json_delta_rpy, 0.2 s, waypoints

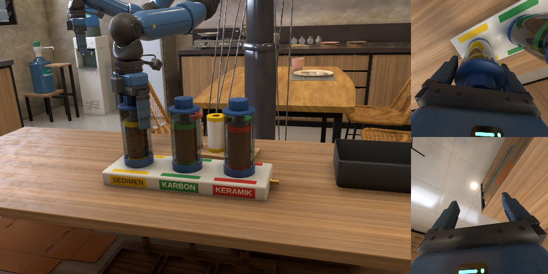R 620 -150 294, 0 0 -100, 0 100 0, 94. L 565 526 160, 0 0 -100, -28 96 0, 90. Base. Camera 732 1419 409, -35 -88 -32, -92 39 -4

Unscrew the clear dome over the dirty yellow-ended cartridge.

{"right": {"position": {"x": 0.1, "y": -0.2, "z": -0.2}}, "left": {"position": {"x": 0.5, "y": 0.0, "z": 0.4}, "rotation": {"roll": 0.0, "pitch": 0.0, "yaw": -26.0}}, "base": {"forward": 0.1, "left": -0.1, "turn_left": 0.0}}
